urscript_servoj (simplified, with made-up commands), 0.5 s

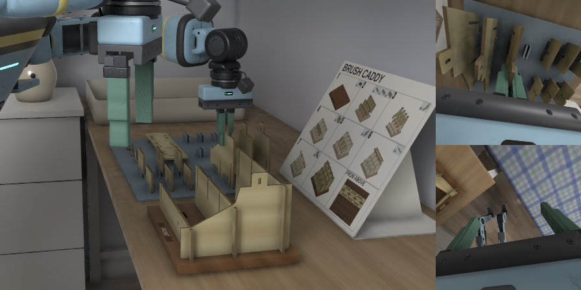R joints 146 54 -89 107 -70 105 -124, 462 -276 1042, 0 1 -100, 1 -100 -1, 110. L joints 126 70 -96 101 91 -87 -36, 499 420 859, 1 0 -100, -93 -38 -1, 4. Torso joints 339. Base. Camera 637 -994 1200, -10 96 -24, 99 11 2
right: servoj([2.5420, 0.9481, -1.5498, 1.8751, -1.2148, 1.8332, -2.1727])
right: rq_move(0)
left: servoj([2.2020, 1.2148, -1.6762, 1.7611, 1.5893, -1.5266, -0.6366])
left: rq_move(246)
set_torso([0.339])
set_base([0.000, 0.000, 0.0000])

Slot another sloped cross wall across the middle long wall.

right: servoj([2.5400, 0.9489, -1.5507, 1.8758, -1.2161, 1.8316, -2.1734])
left: servoj([2.2832, 1.2015, -1.6790, 1.7601, 1.6324, -1.5934, -0.5857])
left: rq_move(255)
set_base([0.000, 0.000, 0.0003])
